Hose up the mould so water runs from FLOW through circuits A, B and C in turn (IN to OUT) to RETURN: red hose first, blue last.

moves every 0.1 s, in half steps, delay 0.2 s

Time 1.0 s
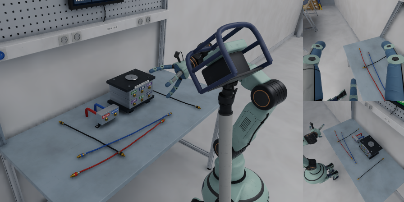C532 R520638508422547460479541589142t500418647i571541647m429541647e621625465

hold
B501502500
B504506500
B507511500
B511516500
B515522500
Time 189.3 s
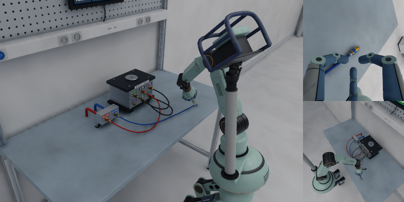C532 R589746659542582539589471465026t500479632i518511633m482510632e594634579

hold
R500502500
R505518504500502500500
R514534508
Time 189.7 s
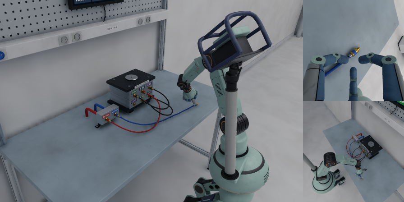C532 R590747659542582539589471464026t500479632i518511633m482510632e593635580

R517540511500502500500
R516536509
R512528508
R510522507t500505500i496497500m504498500
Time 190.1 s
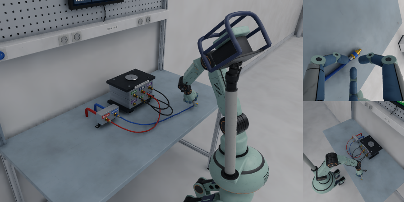C532 R592753661543582538588471463026t500479632i518511633m482510632e592637584

R507514506
R503508503t500505500i496497500
R500506500t500504500i500499500m504498500
Rt500503500i501500500m504498500
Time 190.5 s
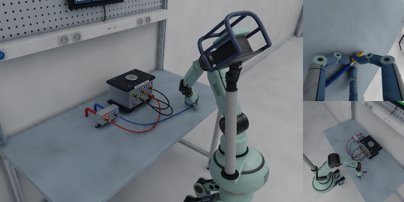C532 R594758662543582538588471463020t500482632i516509633m484509632e591640587

R500506500t500504500
R500506500500502500500t500498500m504498500
Rt500500499i498499499m501499499
Rt500502498i495497498m503498497
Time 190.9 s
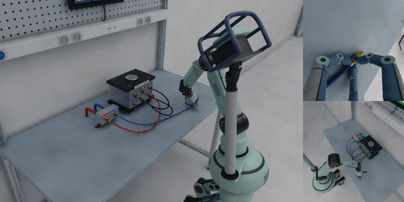C532 R594758662543582538588471463016t500486632i517510632m488507632e591640588

R501500502
R500496500
R500484500i497498499
R500468500i499499500m503497498
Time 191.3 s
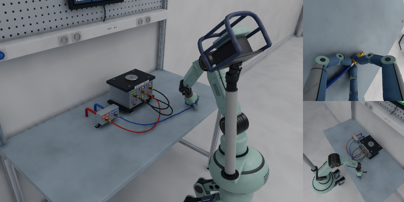C532 R594758662543582538588471462014t500486632i516509631m489507632e591640588

R500452500t500503499m504496498
R500444500
R500460500t500504498i499499500m504496497
Rt500505497i498499500m505495496
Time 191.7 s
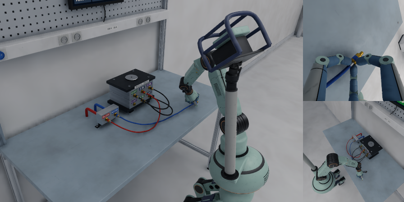C532 R594752662543582538588471462012t500486632i513508630m489507632e593637584

Ri497499499m506495495
Rm506494495
R499498498500498500500
R485496475499492498500i499499500
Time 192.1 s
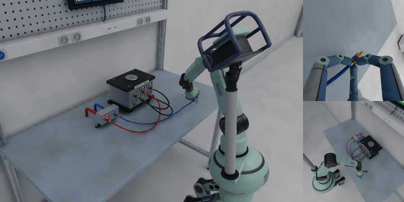C532 R594747662543582538588471462011t500486632i513507630m489507632e594635582

R468494447499486496500
R455492426497480495500
R451490419495476496500
R450490416493474496500t500505496i500500501m505493494
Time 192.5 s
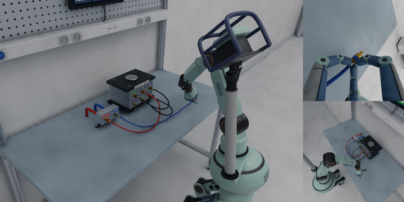C532 R591746657542581540589470467011t500486632i512507630m489507632e594633578

R449490414493474494500
R451492414495474494500
R451492414495474494500
R450492416493474494500
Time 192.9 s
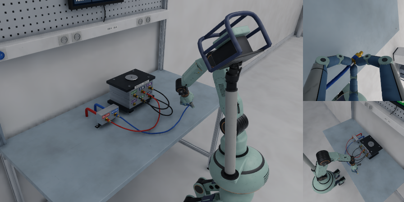C532 R580744639537581545593465486011t500486632i512507630m489507632e596629567

R449494418493474494500
R449494418495474494500t500506496i501500501m505492493
R449494418498474493500
R449494420498474493500t500506497i496498498m507495495
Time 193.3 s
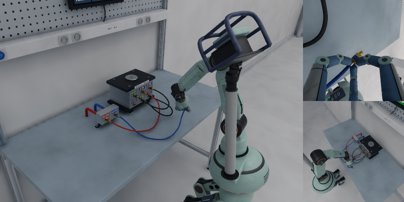C532 R569742621532581550592461506011t500486632i512507630m489507632e598626559

R447494419498472493500
R443496425498470491500
R439496432500470492500
R432496440500470492500
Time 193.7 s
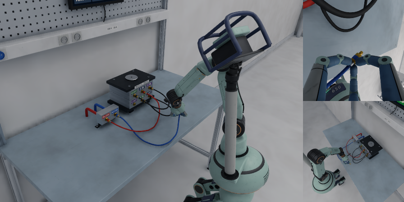C532 R557740603525579555586456525010t500487633i511507630m489507633e597625554

R426496447502468492500
R424496454504468493500
R420496459504466493500
R418498467504466493500
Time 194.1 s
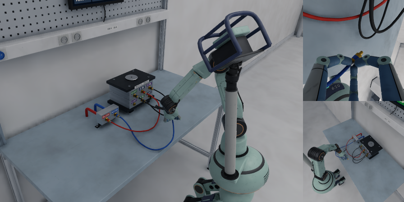C532 R543739589517577561575450543009t500487633i510506629m489507633e591627552

R416498473504468493500
R415498485506470493500
R413500499506468493500
R416502516504470493500
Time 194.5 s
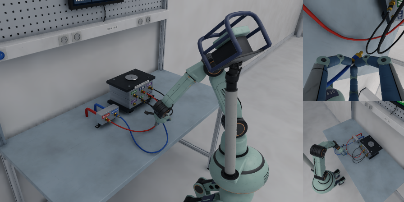C532 R525739582505574567560444557009t500487633i510506629m489507633e583631548

R417504534506470495500i499499500m507495495
R425506548506470495500
R430508560506470495500
R440510574507468496500
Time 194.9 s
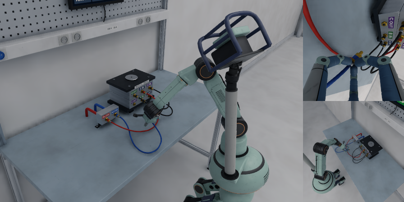C532 R506739585494571570543438566009t500487633i510506629m489507633e574636548

R454512584507470496500
R479512590505474497500
R506512592501476496500
R520508585501478496500
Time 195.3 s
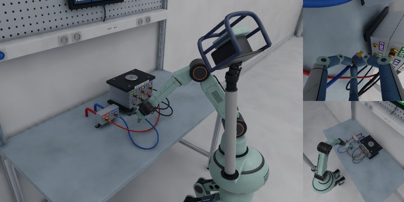C532 R492741600481568571525433570009t500487633i510506629m489507633e569640553

R519504575501482498500
R514502558502490499500t500506496i498498499m508494494
R510500543502494501500t500505497i500500501m506496496
R505500525i499499501m506495496
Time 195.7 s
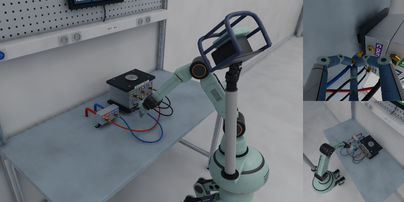C532 R494743618472568568511432573009t500487633i510506629m489507633e572639561

Rt500506497i499499500m507495495
Rt500505497i499499500
R500500500t500506496i498499499
R499500502t500507496i497498499m509494494
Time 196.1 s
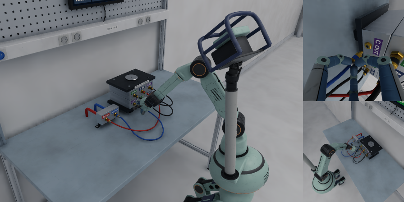C532 R495743624470567568510431572009t500487633i510506629m489507633e573639563

R489498507
R476494510
R474494509t500507495m509493493
R483498507
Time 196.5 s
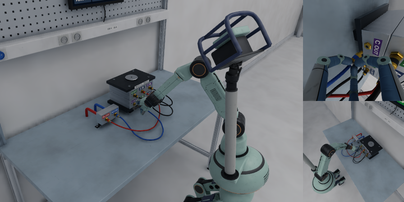C532 R495743624470567568510431572007t500488633i509505629m490508634e572640563

R491500508
R497502511
R498504512
R498504512
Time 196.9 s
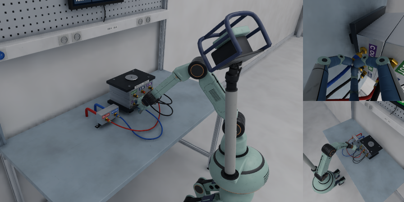C532 R491742626470567568510431572006t500488633i507504628m490509634e571641564

R497502510
R493500508
hold
R494500507
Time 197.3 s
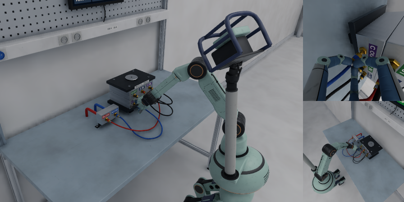C532 R491743628470567568510431572006t500488633i507504628m490509634e570642565

hold
hold
R501500502
R509500497
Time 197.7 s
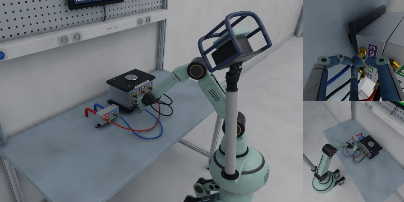C532 R490743628470567568510431572006t500487633i507504628m490508634e570642565

R516500490
R519500487
R511498491t500506497i502501502m505493495
R505500497
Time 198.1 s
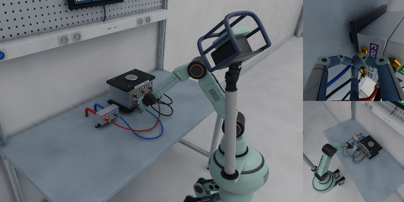C532 R492743627470567568510431572005t500488633i507504628m491509633e571641564

Ri501501502
hold
hold
hold
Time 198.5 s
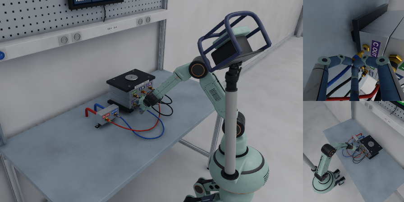C532 R493743626470567568510431572006t500488634i507504629m491510634e572640564

R492496500
R483496501
R486498506t500506496m506492494
R495502509i499499500m507491494
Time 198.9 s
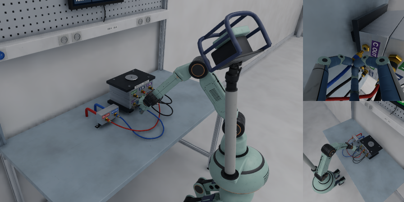C532 R493742626470567568510431572006t500488634i507504629m491510634e572641564

R498504512t500507495m508491493
R498504512i498499499
R495502509
R494500505t500508495
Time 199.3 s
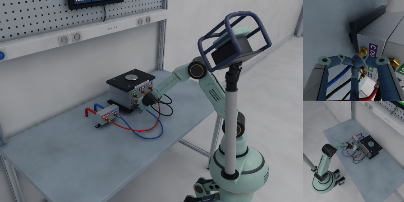C532 R491743627470567568510431572005t500488634i507504629m491509634e570642565

hold
hold
R497502503
hold
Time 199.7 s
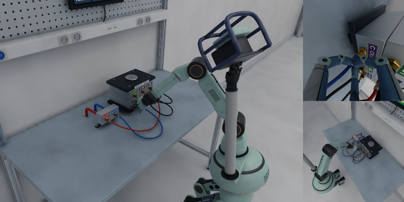C532 R490743628470567568510431572004t500489634i506503628m491510634e570642565

Rt500509494i498499499m510490491
R492500506500498500500t500512492i494496496m514487487
R485500508t500513491i494496495m515487486
R482500511502498501500
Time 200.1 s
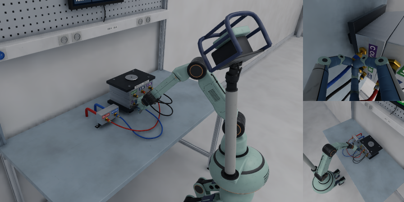C532 R490743628470567568510431572004t500489633i505503628m491510634e570642565

R479500515501498502500
R473502519
R472504523500498500500
R472504525
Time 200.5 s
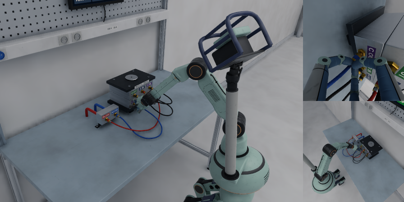C532 R489743629469566569510430571003t500489633i503502626m491509634e569643566

R468506530
R470508531t500513493i501500502m515489491
R473508527t500511495i505503505m513492495
R484506518t500509497i508505507m510494498
